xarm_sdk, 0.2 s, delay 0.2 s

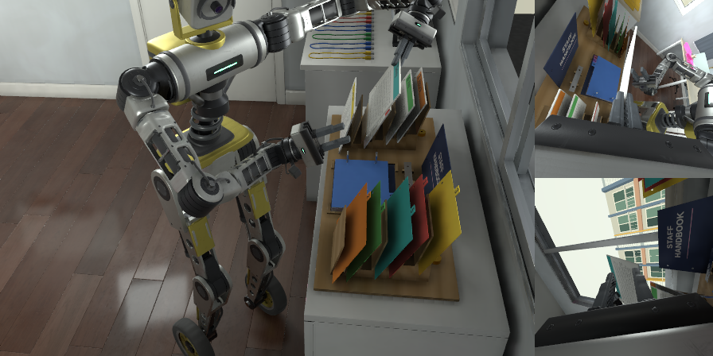R 378 151 1069, 70 59 39, 33 22 -92, 30. L 371 370 1184, 17 -78 -61, -69 -54 49, 3. Base. Camera 1175 -778 1894, -60 51 -62, 67 74 -5
right.set_servo_cartesian([377.6, 151.1, 1069.2, -66.8, -2.4, -51.0])
right.set_gripper_position(233)
left.set_servo_cartesian([370.8, 369.8, 1183.8, 141.1, -38.7, -25.3])
left.set_gripper_position(24)
base.move(0.0, 0.0, 0.0)

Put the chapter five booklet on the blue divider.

right.set_servo_cartesian([378.4, 152.1, 1072.5, -66.3, -2.4, -51.1])
left.set_servo_cartesian([417.0, 333.2, 1163.5, 124.0, -29.9, -17.5])
left.set_gripper_position(0)
